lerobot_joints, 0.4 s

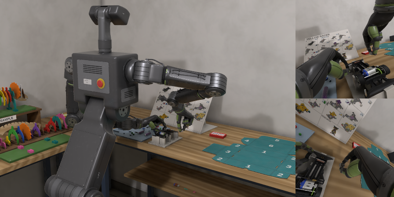R joints 74 63 -113 132 18 -68 105, 384 -226 67, 2 9 -100, 98 -20 0, 6, tips 16 31 124, 16 58 125, 7 45 64, -10 43 57, -22 41 51. L joints 4 16 -61 102 -66 -32 103, 385 -99 45, 50 -57 -65, -76 7 -65, 8, tips 17 -31 124, 16 -63 125, 7 -45 62, -10 -43 56, -22 -41 51. Torso joints 457. Base. Camera -1182 -1092 664, 80 56 -23, 57 -82 0
{"right_j1.pos": 74.5, "right_j2.pos": 62.6, "right_j3.pos": -112.8, "right_j4.pos": 131.6, "right_j5.pos": 18.4, "right_j6.pos": -68.3, "right_j7.pos": 105.1, "right_grip.pos": 6, "right_thumb_x.pos": 15.7, "right_thumb_y.pos": 30.6, "right_thumb_z.pos": 124.2, "right_index_x.pos": 15.7, "right_index_y.pos": 58.4, "right_index_z.pos": 125.5, "right_middle_x.pos": 6.6, "right_middle_y.pos": 44.8, "right_middle_z.pos": 63.6, "right_ring_x.pos": -10.0, "right_ring_y.pos": 42.9, "right_ring_z.pos": 56.7, "right_little_x.pos": -21.7, "right_little_y.pos": 41.2, "right_little_z.pos": 51.2, "left_j1.pos": 3.9, "left_j2.pos": 15.8, "left_j3.pos": -61.2, "left_j4.pos": 101.7, "left_j5.pos": -66.2, "left_j6.pos": -32.2, "left_j7.pos": 103.3, "left_grip.pos": 8, "left_thumb_x.pos": 16.6, "left_thumb_y.pos": -31.2, "left_thumb_z.pos": 124.1, "left_index_x.pos": 16.4, "left_index_y.pos": -62.5, "left_index_z.pos": 125.4, "left_middle_x.pos": 6.8, "left_middle_y.pos": -45.2, "left_middle_z.pos": 62.4, "left_ring_x.pos": -10.0, "left_ring_y.pos": -43.2, "left_ring_z.pos": 55.8, "left_little_x.pos": -21.7, "left_little_y.pos": -41.4, "left_little_z.pos": 51.3, "t1.pos": 457.4, "forward.pos": 0.0, "left.pos": 0.0, "turn_left.pos": 0.0}

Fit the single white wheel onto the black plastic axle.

{"right_j1.pos": 74.5, "right_j2.pos": 62.6, "right_j3.pos": -112.8, "right_j4.pos": 131.6, "right_j5.pos": 18.4, "right_j6.pos": -68.3, "right_j7.pos": 105.2, "right_grip.pos": 0, "right_thumb_x.pos": 15.8, "right_thumb_y.pos": 39.6, "right_thumb_z.pos": 122.2, "right_index_x.pos": 16.7, "right_index_y.pos": 51.4, "right_index_z.pos": 123.5, "right_middle_x.pos": 6.5, "right_middle_y.pos": 44.7, "right_middle_z.pos": 63.7, "right_ring_x.pos": -10.1, "right_ring_y.pos": 43.0, "right_ring_z.pos": 56.7, "right_little_x.pos": -21.3, "right_little_y.pos": 41.1, "right_little_z.pos": 51.2, "left_j1.pos": 3.9, "left_j2.pos": 15.4, "left_j3.pos": -61.6, "left_j4.pos": 101.9, "left_j5.pos": -65.6, "left_j6.pos": -33.1, "left_j7.pos": 101.5, "left_grip.pos": 0, "left_thumb_x.pos": 18.3, "left_thumb_y.pos": -48.2, "left_thumb_z.pos": 118.9, "left_index_x.pos": 18.3, "left_index_y.pos": -46.1, "left_index_z.pos": 120.3, "left_middle_x.pos": 6.8, "left_middle_y.pos": -45.2, "left_middle_z.pos": 62.4, "left_ring_x.pos": -10.1, "left_ring_y.pos": -43.5, "left_ring_z.pos": 55.5, "left_little_x.pos": -21.3, "left_little_y.pos": -41.4, "left_little_z.pos": 51.4, "t1.pos": 457.5, "forward.pos": -0.1, "left.pos": 0.0, "turn_left.pos": 0.0}
